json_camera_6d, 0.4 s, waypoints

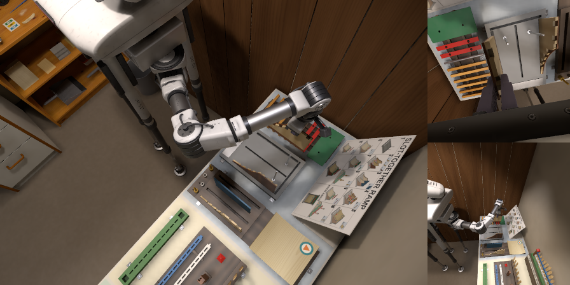R 288 -44 932, 5 36 93, -66 71 -24, 9. Base. Camera 1106, -9 -40 -91
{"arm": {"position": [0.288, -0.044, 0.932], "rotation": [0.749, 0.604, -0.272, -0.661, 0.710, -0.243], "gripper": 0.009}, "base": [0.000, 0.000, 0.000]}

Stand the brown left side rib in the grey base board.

{"arm": {"position": [0.303, -0.009, 1.031], "rotation": [0.750, 0.603, -0.273, -0.660, 0.712, -0.240], "gripper": 0.006}, "base": [0.000, 0.000, 0.000]}
